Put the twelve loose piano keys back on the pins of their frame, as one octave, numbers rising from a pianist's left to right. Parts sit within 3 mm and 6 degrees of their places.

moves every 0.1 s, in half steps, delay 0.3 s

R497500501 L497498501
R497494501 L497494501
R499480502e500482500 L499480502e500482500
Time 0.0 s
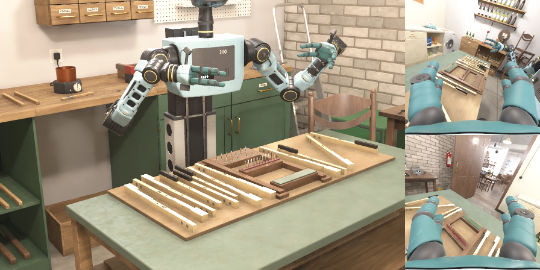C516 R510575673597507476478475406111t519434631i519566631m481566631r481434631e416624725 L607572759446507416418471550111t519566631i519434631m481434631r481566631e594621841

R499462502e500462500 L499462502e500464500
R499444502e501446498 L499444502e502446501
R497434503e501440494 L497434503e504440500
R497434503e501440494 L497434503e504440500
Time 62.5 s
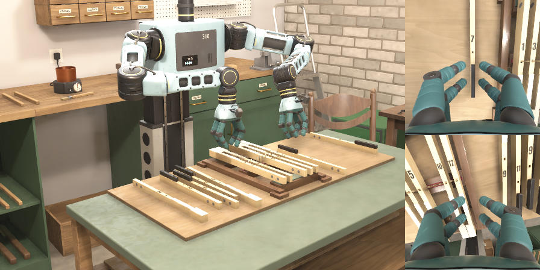C516 R516629666503600491406500467023t519480631i519520631m481520631r481480631e439575656 L580634708516594470422494438022t519519631i519481631m481481632r481519631e597567795

R445500445496590485500
R445500445494590484500
R445500445495590482500
R445500445495590482500e443486510
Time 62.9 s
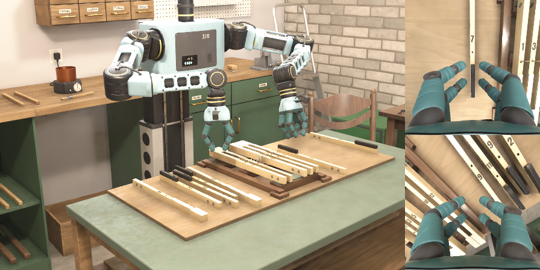C516 R507629656505599486402507519023t519480631i519520631m481520631r481480631e428574657 L580634708516594470422494438022t519519631i519481631m481481632r481519631e597567795

R445498445495590481500
R445498445498590480500
R445498445497590477500
R445498445497588477500
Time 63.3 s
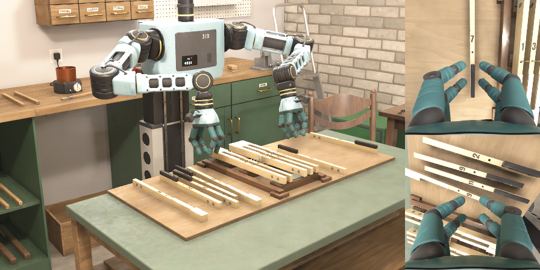C516 R498629646507598481427518566023t519480631i519520631m481520631r481480631e418572659 L580634708516594470422494438022t519519631i519481631m481481632r481519631e597567795

R447500446498588475500
R447500446498588475500
R447500446499588473500
R444502447499586471500
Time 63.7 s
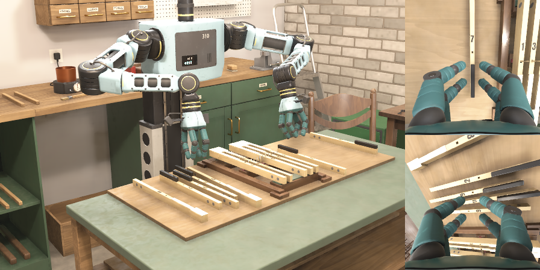C516 R489629637508597475473526593023t519480631i519520631m481520631r481480631e409570662 L580634708516594470422494438022t519519631i519481631m481481632r481519631e597567795

R444506447499586471500
R446512448500584470500 L499498502
R448518449500582470500
R455518454499574471500
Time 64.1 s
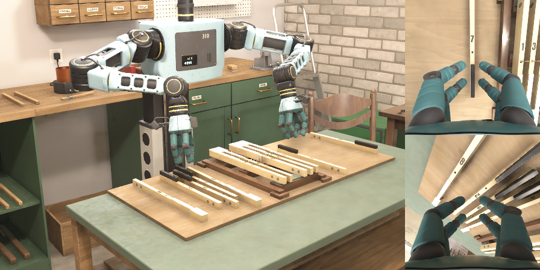C516 R480630627510595470526526593023t519480631i519520631m481520631r481480631e401567665 L580634708516594470422494438022t519519631i519481631m481481632r481519631e597567795

R460516461500562476500
R471512472499546482500
R479508482501530487500
R491504492501516494500
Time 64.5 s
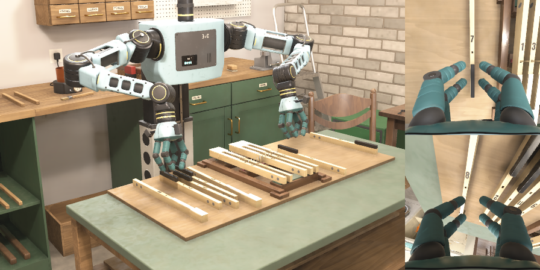C516 R472633618512593466568518572023t519480631i519520631m481520631r481480631e397565668 L580634708516594470422494438022t519519631i519481631m481481632r481519631e597567795

hold
hold
hold
hold
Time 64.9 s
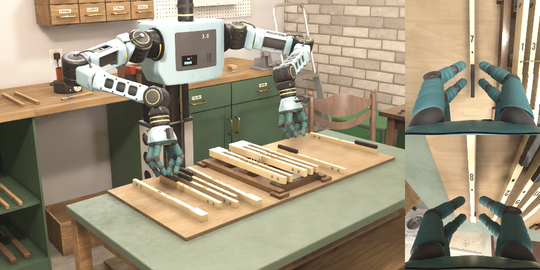C516 R470634616512593465578513562023t519480631i519520631m481520631r481480631e396565668 L580634708516594470422494438022t519519631i519481631m481481632r481519631e597567795

hold
hold
R500498504
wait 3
R503502493504502502500
R509506484512502503500
R520516465523502508500
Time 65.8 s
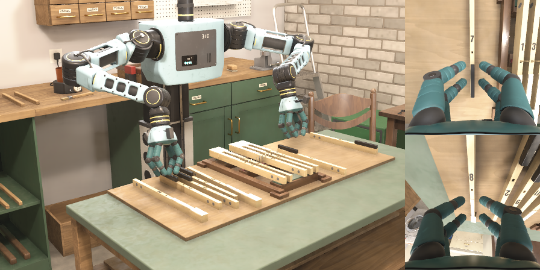C516 R470634616512593464578514562023t519480631i519520631m481520631r481480631e396565668 L580634708516594470422494438022t519519631i519481631m481481632r481519631e597567795

R529524449535500511500e586542457
R537536440542500514500
R540542439544500515500
R532548453536500512500
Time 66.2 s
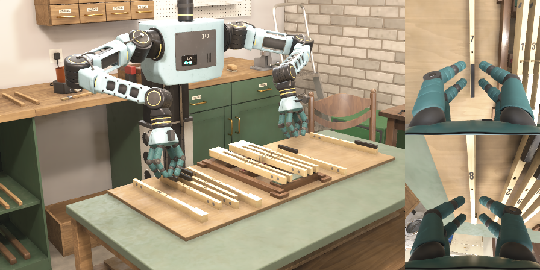C516 R471636612509596472578511562023t519480631i519520631m481520631r481480631e404570664 L580634708516594470422494438022t519519631i519481631m481481632r481519631e597567795

R523548468525500509500
R511544485
R504536495t500504500i500494500m500496500r500504500
R499526502
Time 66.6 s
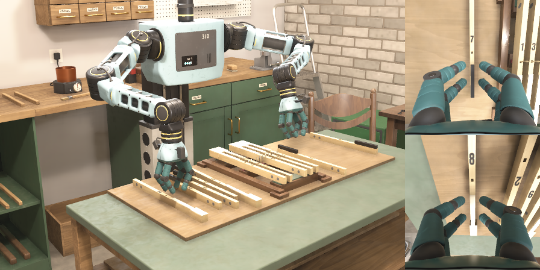C516 R477644603502600497577500563023t519480631i519520631m481520631r481480631e425576658 L580634707516594471422494438022t519519631i519481631m481481632r481519631e597567795

R499518502t500504500m500496500r500504500
Rt500504500i500494499m500496500r500504500
Rt500504500i500494499m500496500r500504500
R499500502500500500500t500504500i500495500m500496500r500504500
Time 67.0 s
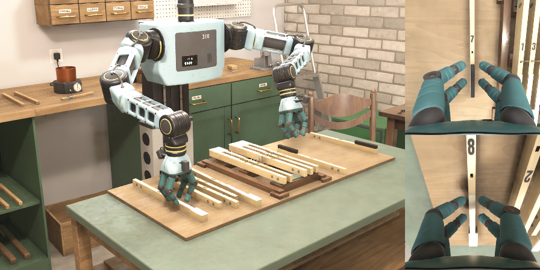C516 R478650601500600500577500563016t519483631i519515631m481518631r481483631e429578658 L580634708516594470422494438022t519519631i519481631m481481632r481519631e597567795

Rt500500501i500501500m500496500r500504500
Rt500499500i500501500m500496500r500499500
Rm500496500
Rt500507497i500490496m500492497r500509497
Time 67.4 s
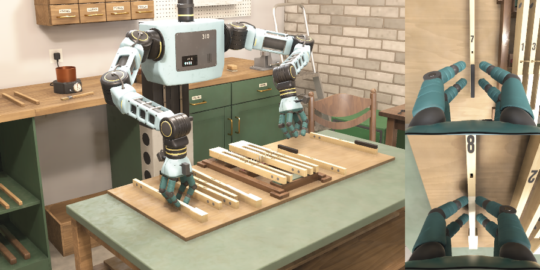C516 R478651601500600500577500563009t519486631i519512632m481513631r481486631e429579658 L580634708516594470422494438022t519519631i519481631m481481632r481519631e597567795

R498496504t500517492i500475487m500478488r500525488
R498490504t500525486i500464476m500467477r500536477
R498478504t500526485i500463473m500465474r500537474
R499462502t500525486i500463474r500536475
R499446502t500524487
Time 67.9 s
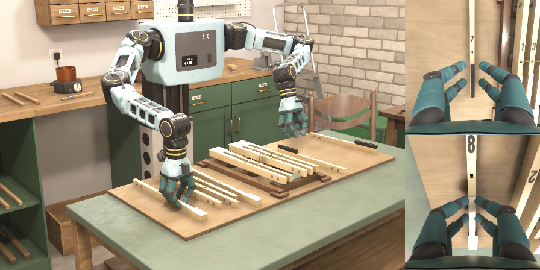C516 R478650601500600500577500563006t519488630i519510630m481510630r481488631e429579658 L580634708516594470422494438022t519519631i519481631m481481632r481519631e597567795

R500436504500498500500
R504430511500492500500
R509432519500482500500
R519436530500468500500
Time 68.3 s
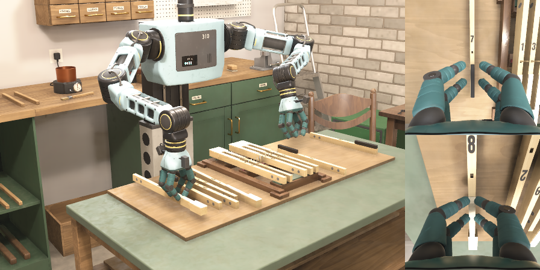C516 R478643601500600500577500564005t519489630i519510630m481510630r481488630e427576658 L580634708516594470422494438022t519519631i519481631m481481632r481519631e597567795

R530450546501450503500
R540466559501434503500
R548480571501420503500
R551490579502414501500
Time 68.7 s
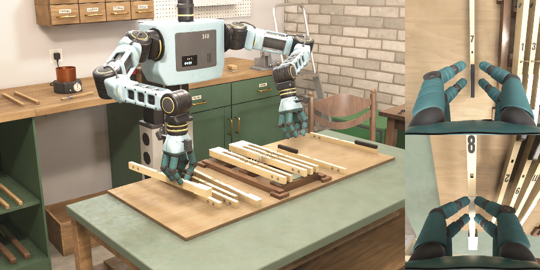C516 R481632605500600499566500575005t519489630i519510630m481510630r481488630e424573657 L580634708516594471422494438022t519519631i519481631m481481632r481519631e597567795

R553496582502410501500
R553498582502408501500
R555498583502408501500
R555498583502408501500
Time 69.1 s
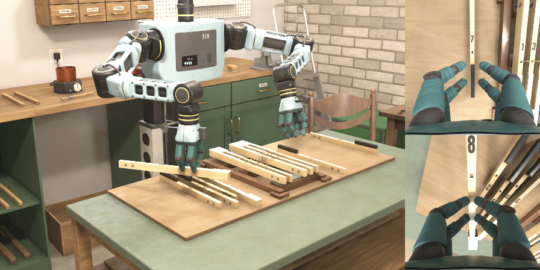C516 R489630618500600499523501597005t519489630i519510630m481510630r481488630e423572657 L580634708516594471422494438022t519519631i519481631m481481632r481519631e597567795

R555500583499408502500
R555498583499408502500
R553498582499408502500
R553498582502410501500
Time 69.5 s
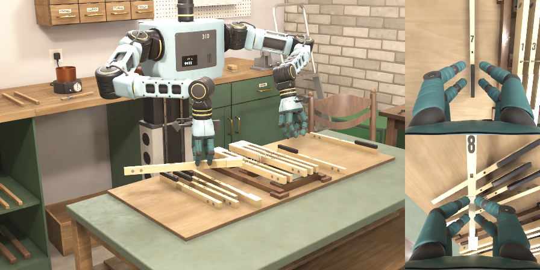C516 R499630631499600499469501595005t519489630i519510630m481510630r481488630e427574657 L580634708516594471422494438022t519519631i519481631m481481632r481519631e597567795

R553498582502410501500
R555498583502408501500
R553498582501408503500
R553498582501408503500
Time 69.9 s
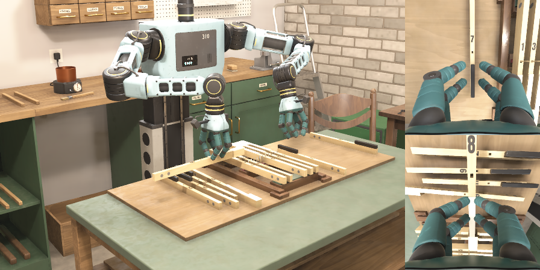C516 R508630645499600498424500565005t519489630i519510630m481510630r481488630e433575657 L580634708516594470422494438022t519519631i519481631m481481632r481519631e597567795

R553498582499410502500
R553498582500410500500
R553500582500410500500
R552498580501410503500
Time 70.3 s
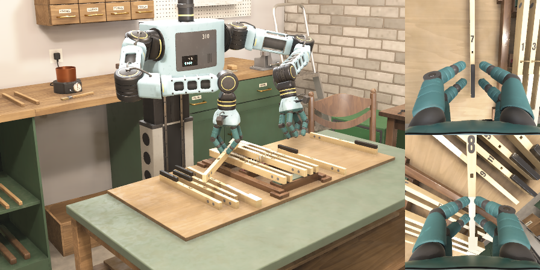C516 R518630659498600498401499517005t519489630i519510630m481510630r481488630e442576657 L580634708516594470422494438022t519519631i519481631m481481632r481519631e597567795

R549500574501416503500
R544502565502426501500
R534508552500440500500
R523512538500456500500
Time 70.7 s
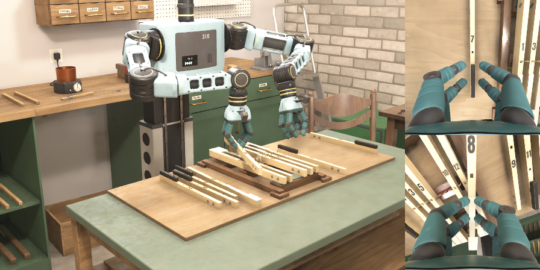C516 R527630672498600498407497465005t519489630i519510630m481510630r481488630e453576659 L580634708516594470422494438022t519519631i519481631m481481632r481519631e597567795

R511516525500474500500
R505516513501488498500
hold
R499506502
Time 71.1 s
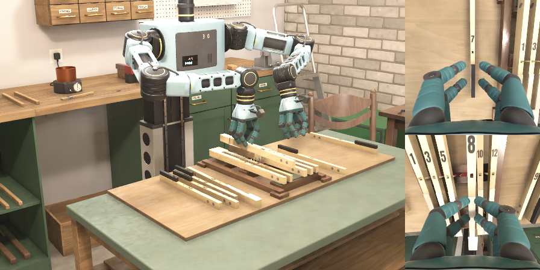C516 R532632680498600498421497439005t519489630i519510630m481510630r481488630e460576661 L580634708516594470422494438022t519519631i519481631m481481632r481519631e597567795

hold
hold
hold
hold
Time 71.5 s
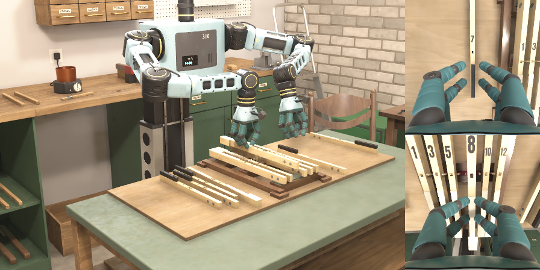C516 R533634680499600498422498437005t519489630i519510630m481510630r481488630e460577661 L580634708516594470422494438022t519519631i519481631m481481632r481519631e597567795

Rt500523488i500463473m500466476r500536475
R496498500
R494498499
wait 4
R497500501498500499500
